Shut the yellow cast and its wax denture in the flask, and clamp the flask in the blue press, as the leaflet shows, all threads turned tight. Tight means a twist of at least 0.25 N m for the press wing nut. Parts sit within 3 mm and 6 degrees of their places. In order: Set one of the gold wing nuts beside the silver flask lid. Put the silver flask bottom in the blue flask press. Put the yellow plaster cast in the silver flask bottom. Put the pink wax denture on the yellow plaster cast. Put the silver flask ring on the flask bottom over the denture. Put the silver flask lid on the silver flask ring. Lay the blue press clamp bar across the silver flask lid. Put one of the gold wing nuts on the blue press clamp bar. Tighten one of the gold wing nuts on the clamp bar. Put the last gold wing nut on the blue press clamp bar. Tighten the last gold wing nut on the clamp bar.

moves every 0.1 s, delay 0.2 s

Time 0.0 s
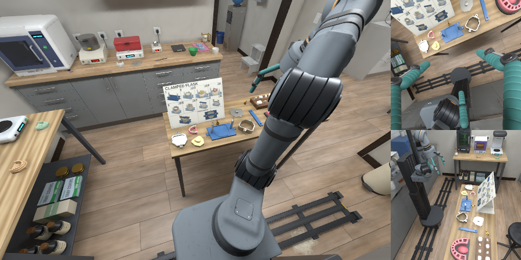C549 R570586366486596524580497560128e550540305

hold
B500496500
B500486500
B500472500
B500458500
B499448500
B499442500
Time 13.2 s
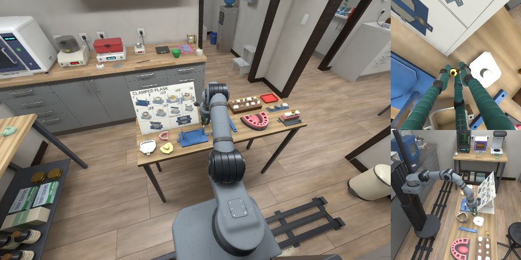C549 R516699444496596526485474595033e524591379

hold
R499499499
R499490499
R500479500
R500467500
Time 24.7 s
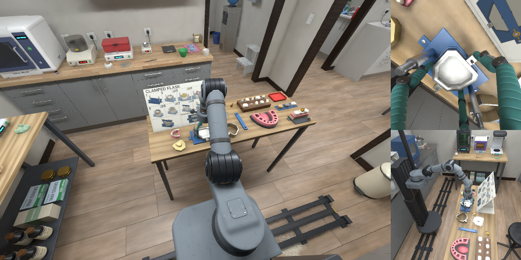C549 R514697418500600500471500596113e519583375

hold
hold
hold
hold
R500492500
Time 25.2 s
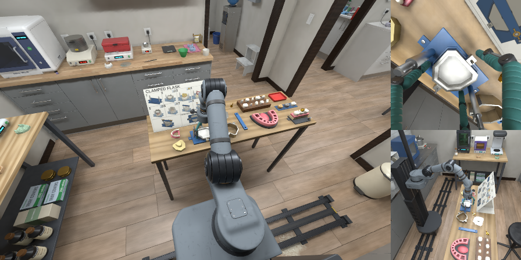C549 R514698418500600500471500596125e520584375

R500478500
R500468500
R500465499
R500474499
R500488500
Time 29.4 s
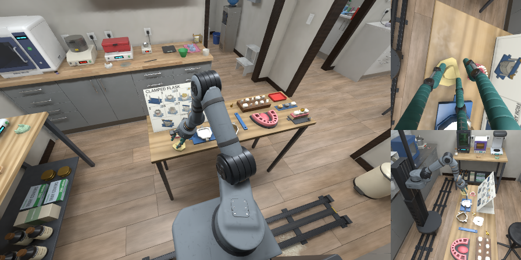C549 R471693393459590513414457528050e511571365

R500500500500500500460
R500500500500500500500
hold
hold
hold
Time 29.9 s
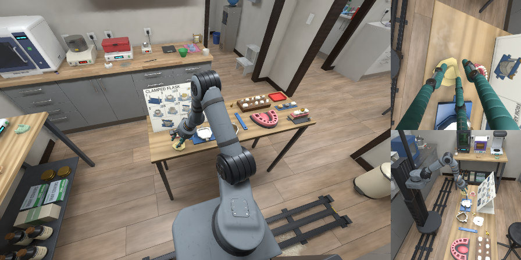C549 R471693393459590514414456528048e511572365

hold
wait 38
R500495500
R500486500
R500474499
R500465499
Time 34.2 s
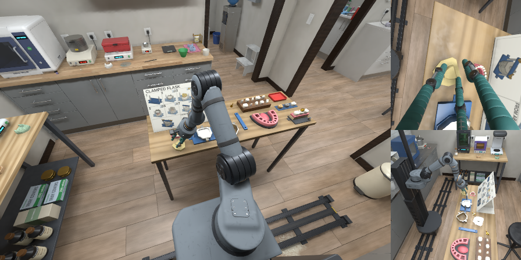C549 R471692393458590513414456528048e511571364

R500461499
R500461500
R505460503500502500500
R512457508500504500500
R526464515500507500500
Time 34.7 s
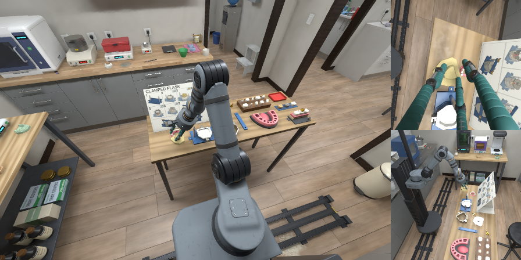C549 R471672394458590514415456528048e514558355

R542479525499512500500
R552492533499515500500
R555498534500516500500
R554501533501516500500
R553505531501516500500
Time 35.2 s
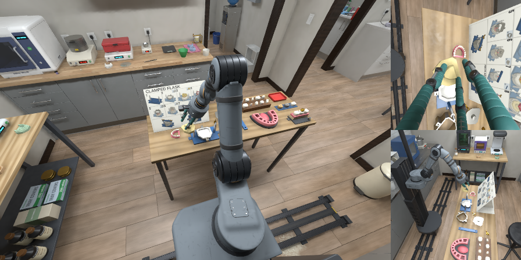C549 R490660406462590521422457545048e525551349

R544516526500513499500
R529533518500509499500
R515539510501505499500
R505531503
R500520499
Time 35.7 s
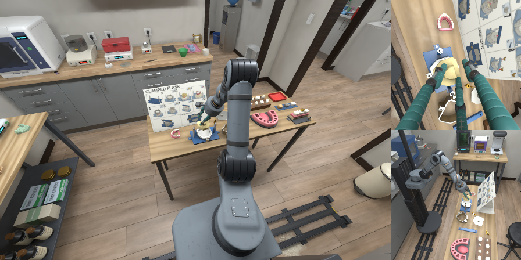C549 R512670420468590529434457561048e536558358

R499512498500500500500
R500506499
hold
hold
hold
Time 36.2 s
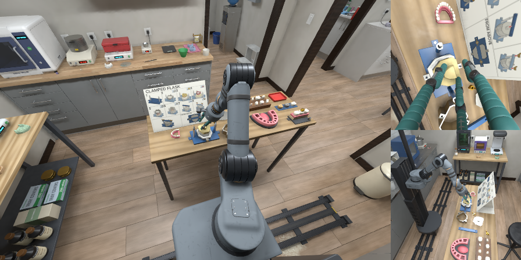C549 R513679420468590530434456562048e538564364

hold
R499500500
hold
hold
hold
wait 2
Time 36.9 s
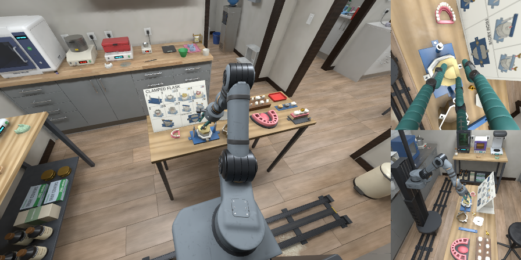C549 R513679420468590530434456562048e537564364

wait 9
R501504500501499500500
R501509499
R501513499
R501513499
R501512500
R501511500
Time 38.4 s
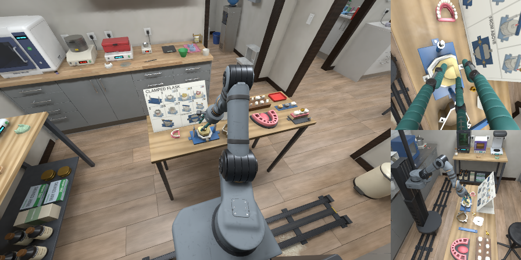C549 R513684420468590530434456561048e538567367

R500508500
R500506500
hold
hold
hold
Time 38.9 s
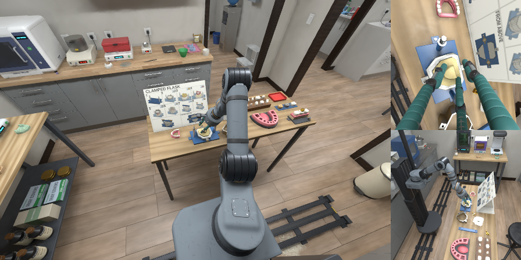C549 R513688420468590530434456561048e538570369

hold
R500500499500500500514
hold
hold
hold
hold
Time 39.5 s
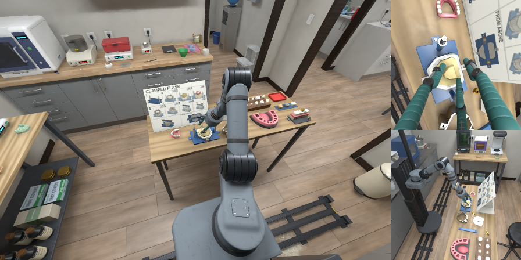C549 R513688420468590530434456561060e538570369

hold
R500494500
R500481500
R500469500
R500465500
R500472500
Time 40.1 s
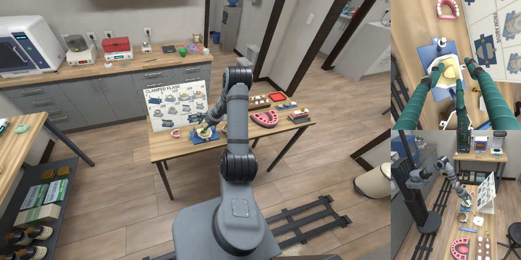C549 R513684420468590530434456561062e538567367

R500487500
hold
hold
hold
R498487500500500499518
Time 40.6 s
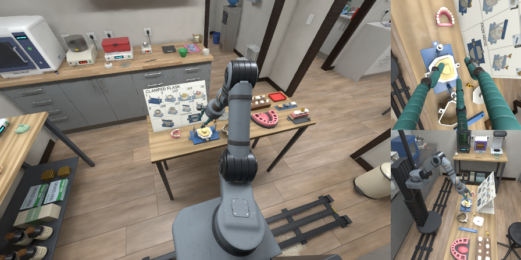C549 R513673420468590530434456561062e538560361

R494477500499500499500
R477480498495501496500
R459492497491502493500
R447507498489504490500
R443520498489504489500
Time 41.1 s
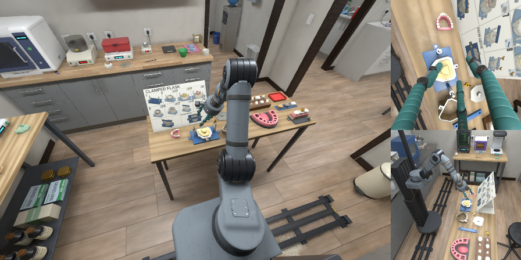C549 R506665420471592526433461563080e527557358

R443525497489504489500
R446525497490504490500
R450526498491504490500
R455527498492504491500
R467526499495503494500
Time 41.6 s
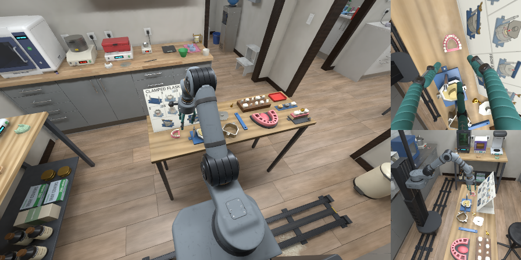C549 R480675417489599509433486573080e504569364

R480522500497501497500
R492513500
hold
R499499501
hold
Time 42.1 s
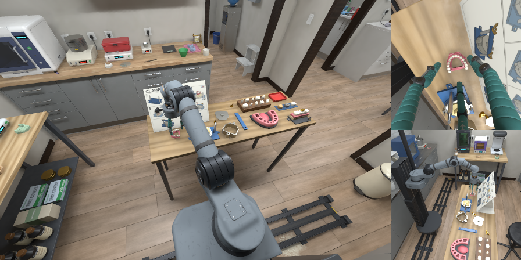C549 R465687416500600499435501576080e489589368

hold
hold
hold
R499509500
R498519501500499499500
R498525501
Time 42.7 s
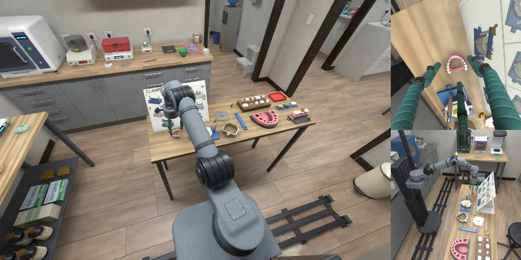C549 R464687416500600500435500576080e489589369

R499526500500499500500
R500520500
R501512500
R501505501
hold
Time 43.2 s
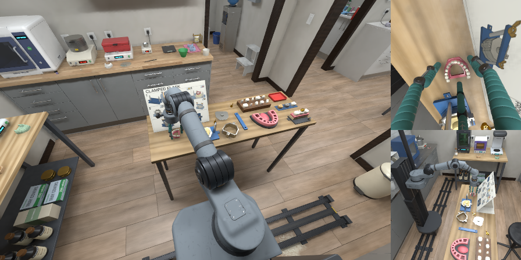C549 R464699416500600500434500575080e487598370

hold
R500500500
R500500500500500500478
hold
hold
hold
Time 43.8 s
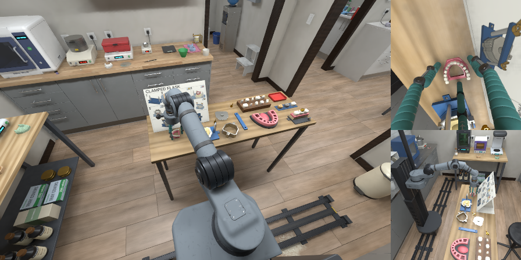C549 R464700416500600500434500575080e487598370

hold
hold
hold
R500500500500500500495
R500498500
R500488500
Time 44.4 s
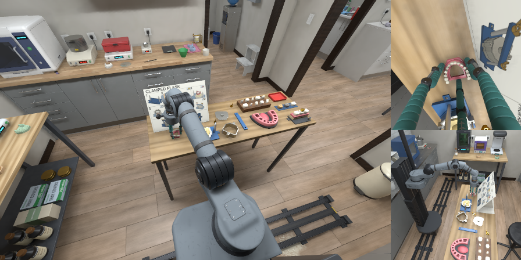C549 R464700416500600500434500575061e488598370

R500476500
R500459499
R500448499
R500452499
R500464499
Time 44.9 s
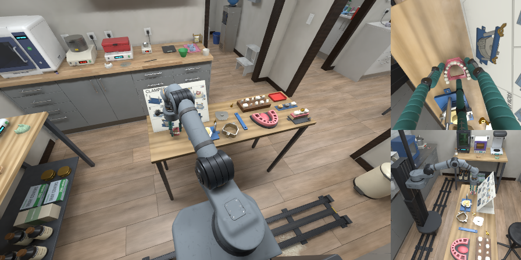C549 R464687417500600501434499575061e489587367

R500481499
R500494500
hold
hold
B500499500
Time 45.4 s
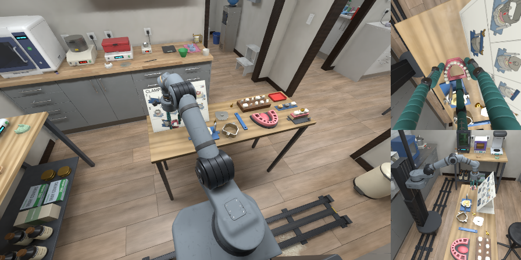C549 R464674416500600500434500575061e490583366

B500493500
B500481500
B500468500
B499456499
B499447499
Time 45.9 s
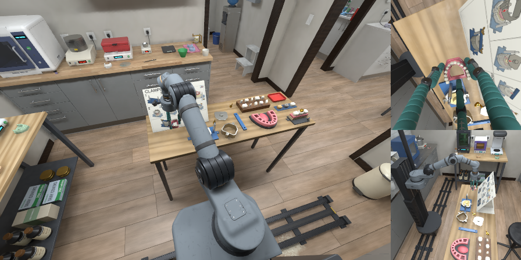C548 R464674416501600500434501575061e493583367

B500441499
B500438499
B500438499
B500441500
B499448500
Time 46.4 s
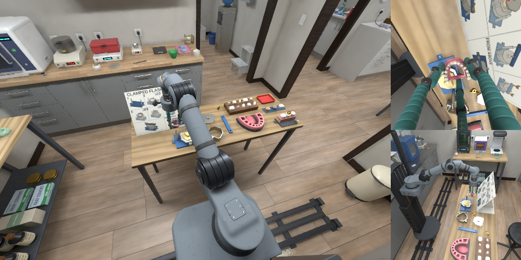C549 R464674416500600500434500575061e490583366

B499457500
B500469499
B500481500
hold
hold
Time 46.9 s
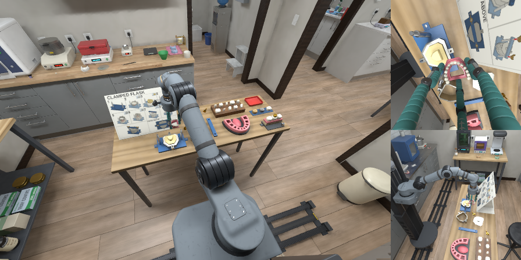C549 R463674416500600500434500575061e489583366

hold
hold
hold
hold
hold
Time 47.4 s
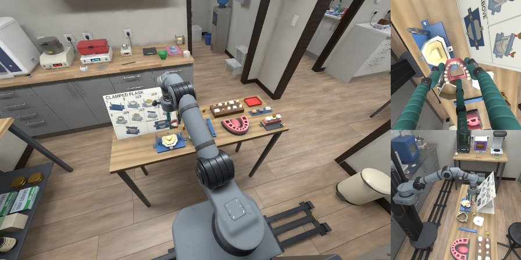C549 R464674416500600500434500575061e490583366

hold
R499500497500493500500
R498500494500484500500
R496501491500475500500
R495501488499468500500
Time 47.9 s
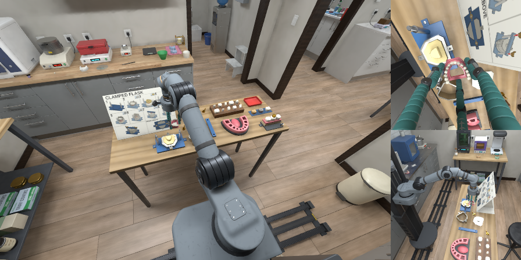C549 R464674415500600500428500570061e490581365

R495501487499464500500
R495501486500462500500
R494501485500462501500
R494501486499462500500
R495501487499462500500
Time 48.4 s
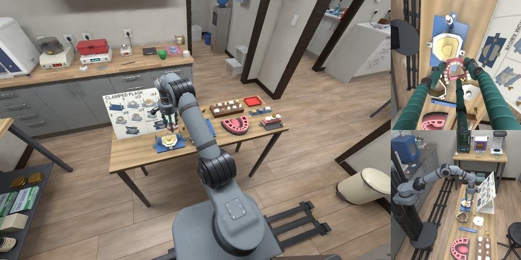C549 R461674409500600500402500520061e489577362

R495502486499463500500
R495503486499464500500
R495504487499466500500
R496509491500474500500
R498513494500482500500
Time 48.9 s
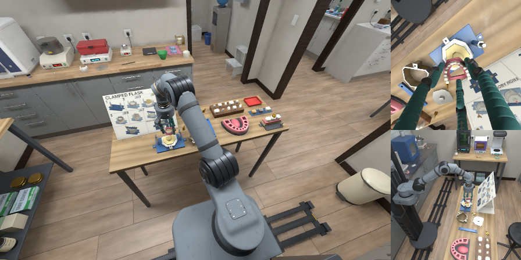C549 R458675402500600500412500452061e488574359

R499512496500489500500
R499508498500495501500
R499504499
R500501499500499500500
hold
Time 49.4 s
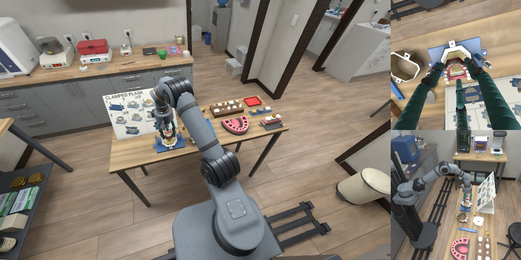C549 R457681399500600500432500427061e487575359

hold
hold
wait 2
R499504499500501500500
R498508498500502500500
R499511498
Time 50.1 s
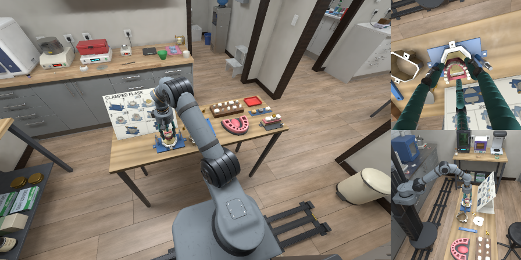C549 R457681398500600500432500426061e487575359

R500511499
R500510500
R500508500
R500507500501500501500
R500508500
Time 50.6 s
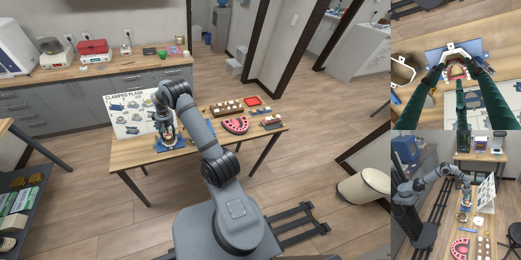C549 R457686398500600500431500427061e486577360

R500507500500500500500
R500505500
R500503500
R500501500
hold
